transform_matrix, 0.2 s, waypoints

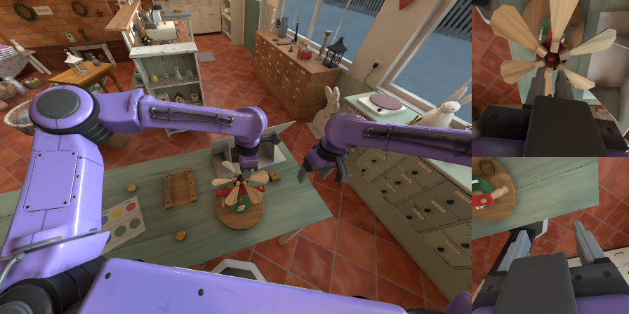R 441 -210 1068, 0 0 -100, 32 -95 0, 70. L 421 16 1079, 0 -1 -100, 97 25 0, 19. Base. Camera 125 10 1530, 62 8 -78, 13 -99 0
right matrix: 0.948 0.318 0.001 0.441 0.318 -0.948 0.000 -0.210 0.001 0.000 -1.000 1.068; gripper: 0.070
left matrix: -0.253 0.968 0.000 0.421 0.968 0.253 -0.008 0.016 -0.007 -0.002 -1.000 1.079; gripper: 0.019
base: 0.000 0.000 0.000

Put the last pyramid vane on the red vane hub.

right matrix: 0.948 0.318 0.001 0.440 0.318 -0.948 -0.001 -0.210 0.001 0.001 -1.000 1.069
left matrix: -0.252 0.968 -0.001 0.421 0.968 0.252 -0.006 0.016 -0.005 -0.003 -1.000 1.085
